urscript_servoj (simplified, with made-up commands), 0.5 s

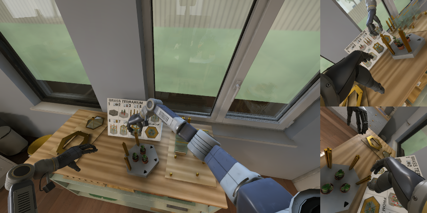R joints -7 63 -47 34 73 -64 -54, 592 103 200, -4 4 -100, 20 98 3, 34, tips 15 23 124, 24 72 126, 6 71 125, -10 41 60, -22 40 54. L joints 86 23 -51 84 72 -82 -75, 446 354 174, 26 -22 -94, -72 60 -34, 96, tips 15 12 123, 21 -106 124, 4 -106 125, -13 -107 122, -28 -104 102. Torso joints 732. Base. Camera 118 -6 802, 75 -7 -66, -9 -100 0
right: servoj([-0.1306, 1.0914, -0.8236, 0.5940, 1.2748, -1.1118, -0.9490])
right: rq_move(166)
right: set_thumb([0.015, 0.023, 0.124])
right: set_index([0.024, 0.072, 0.126])
right: set_middle([0.006, 0.071, 0.125])
right: set_ring([-0.010, 0.041, 0.060])
right: set_little([-0.022, 0.040, 0.054])
left: servoj([1.5011, 0.3970, -0.8905, 1.4597, 1.2626, -1.4253, -1.3084])
left: rq_move(0)
left: set_thumb([0.015, 0.012, 0.123])
left: set_index([0.021, -0.106, 0.124])
left: set_middle([0.004, -0.106, 0.125])
left: set_ring([-0.013, -0.107, 0.122])
left: set_little([-0.028, -0.104, 0.102])
set_torso([0.732])
set_base([0.000, 0.000, 0.0000])

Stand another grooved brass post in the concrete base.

right: servoj([0.0820, 1.0601, -0.8900, 0.9040, 1.1475, -1.1406, -0.5924])
right: rq_move(163)
right: set_thumb([0.015, 0.022, 0.124])
right: set_index([0.024, 0.071, 0.126])
right: set_middle([0.006, 0.072, 0.125])
right: set_ring([-0.010, 0.041, 0.066])
right: set_little([-0.021, 0.039, 0.058])
set_base([0.000, 0.000, -0.0001])
